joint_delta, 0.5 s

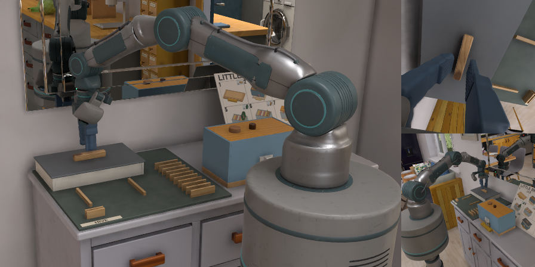R joints -22 69 50 0 63 -68, 710 283 101, -3 -1 -100, -100 -1 3, 27. Torso joints 306. Base. Camera -911 869 748, 81 -48 -33, -50 -86 3

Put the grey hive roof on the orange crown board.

R500514495500491500500 B500500500
